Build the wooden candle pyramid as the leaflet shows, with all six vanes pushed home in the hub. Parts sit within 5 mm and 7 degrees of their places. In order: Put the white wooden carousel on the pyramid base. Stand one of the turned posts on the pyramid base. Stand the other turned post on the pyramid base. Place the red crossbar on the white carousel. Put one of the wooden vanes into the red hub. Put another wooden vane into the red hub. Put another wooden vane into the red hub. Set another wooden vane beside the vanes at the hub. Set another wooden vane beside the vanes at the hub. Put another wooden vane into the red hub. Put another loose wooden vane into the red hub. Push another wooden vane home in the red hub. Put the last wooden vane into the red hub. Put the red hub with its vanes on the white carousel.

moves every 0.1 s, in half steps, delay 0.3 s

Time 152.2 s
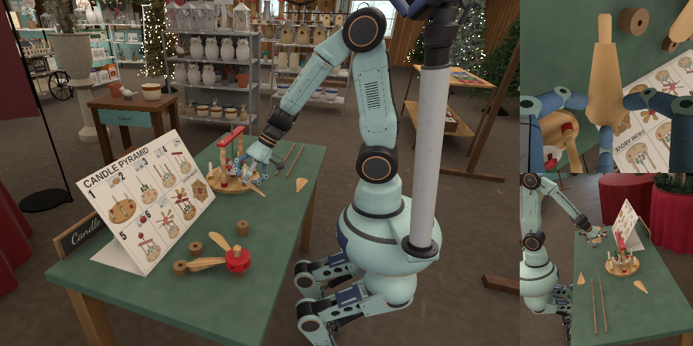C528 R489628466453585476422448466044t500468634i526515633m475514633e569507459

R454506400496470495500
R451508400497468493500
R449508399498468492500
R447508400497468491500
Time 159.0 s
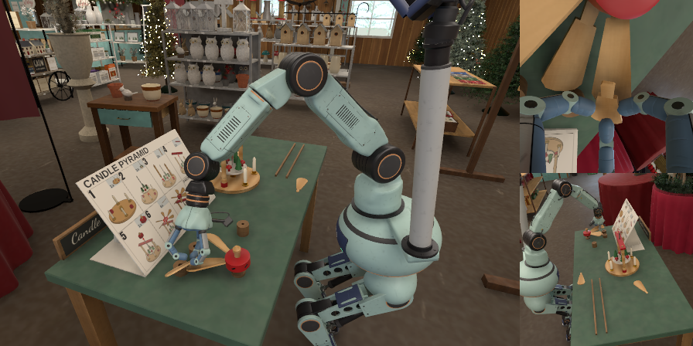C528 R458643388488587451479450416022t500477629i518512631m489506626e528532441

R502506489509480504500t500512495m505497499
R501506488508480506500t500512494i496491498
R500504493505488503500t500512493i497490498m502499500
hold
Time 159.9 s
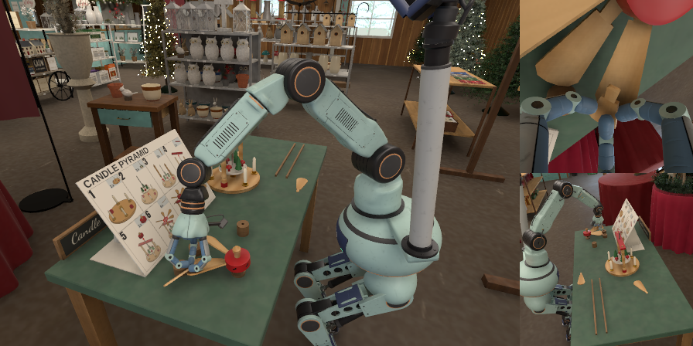C528 R459645385495591458503459409014t500480633i510514631m494503626e526535437

R468456577518514505500t500496500i504502500m496502500
R463454588520516506500t500490501i512503501m487508503
R465454589519516508500t500486503i517504505m480512509
R468454592519516508500t500490503i516502505m481511509
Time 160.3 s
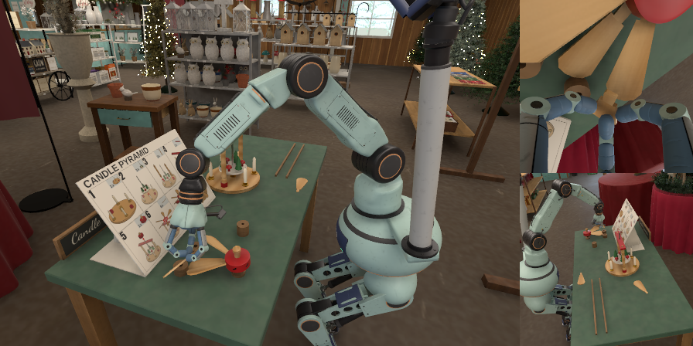C528 R456639391492593463501463407015t500478633i510515631m494503626e528532439

R471452591518516509500
R473454590516516508500m493504503
R474454593514518507500
R476450594514518507500t500501500i501499501
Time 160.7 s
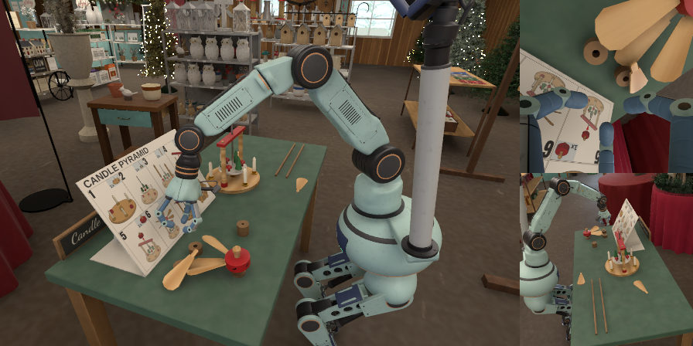C528 R448629412483596478491476403045t500466635i525518635m477513633e532527445

R481452593512516508500t500501499i501499500
R483450594510516507500t500500501
R486452594508516506500t500499500
R489450596507514504500
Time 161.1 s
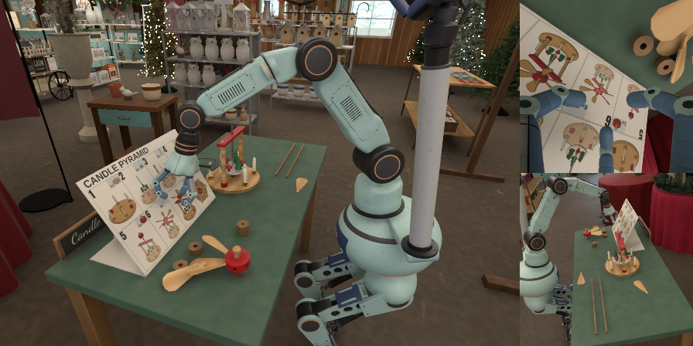C528 R442619432476597490480485403053t500465636i529518636m471517636e536524450

R492450595506514502500
R496452596504516501500
R498452597502516501500
R502452598502514501500
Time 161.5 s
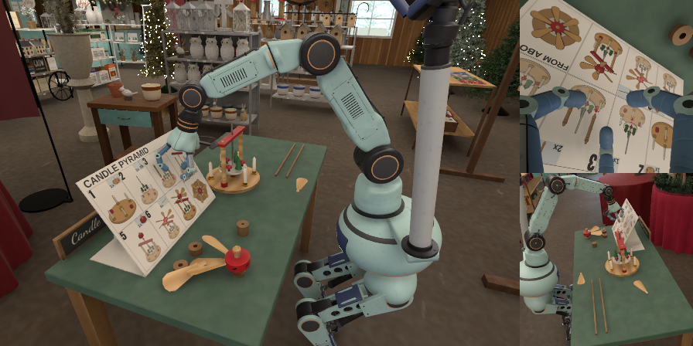C528 R438608453471596499469490405053t500465636i530517636m470517636e539521455

R505456597503514499500
R508464599503516499500
R512474602502516501500
R517486605502516501500
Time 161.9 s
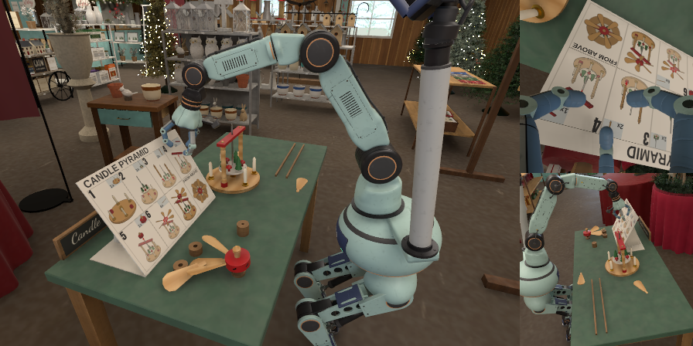C528 R438599472470595503460491409053t500465636i530517636m470517636e541520461

R521500605503516499500
R525516603501516498500
R527524600501516498500
R530528599501516498500
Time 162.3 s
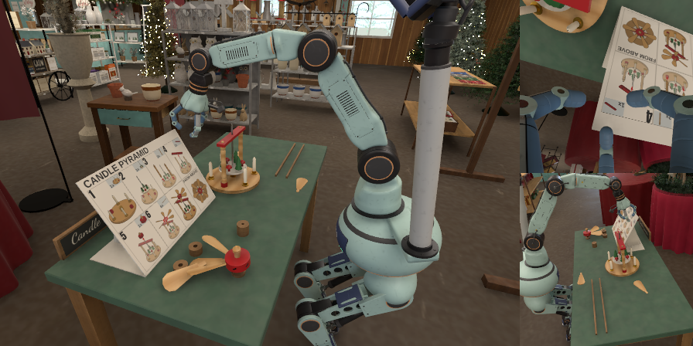C528 R440592494471595507450491414053t500465636i530517636m470517636e541520467

R534530597499516497500
R537532596498514496500
R541532597497514493500
R545532595494516491500
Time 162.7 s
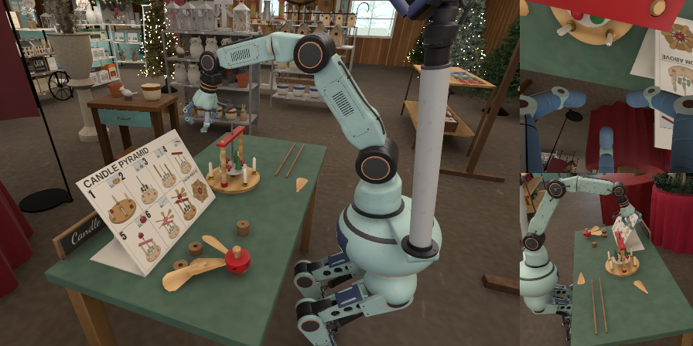C528 R446595517473596511440492420053t500465636i530517636m470517636e540523475

R548530594494516491500
R549530593495514489500
R550530591493514488500
R554534589492514487500
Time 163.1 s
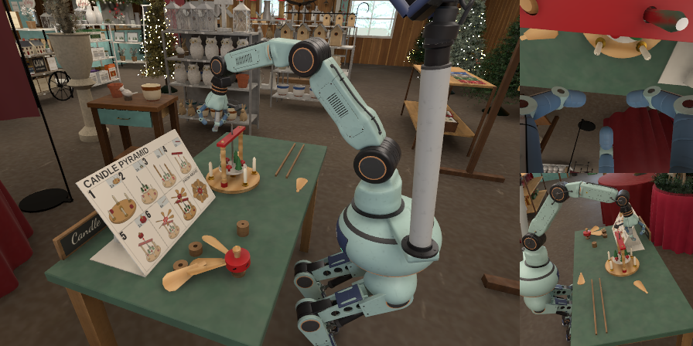C528 R454602538478597511431493428053t500465636i530517636m470517636e539527484

R553542586492514487500
R546560572493514488500
R537578556495512489500
R527594539496510492500
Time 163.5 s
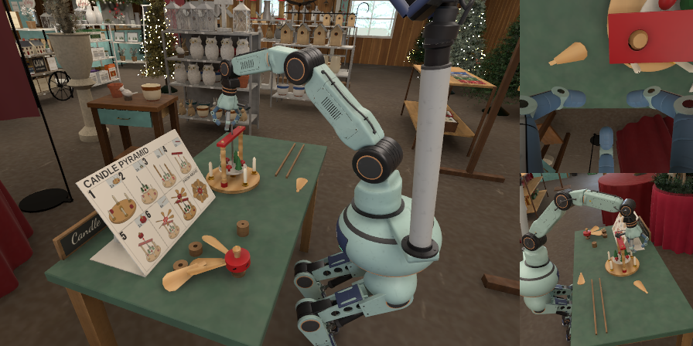C528 R467610560488599507422495437053t500465636i530517636m470517636e537536497

R517600526496508492500
R512594515497506493500
R508580510498506496500
R504560508
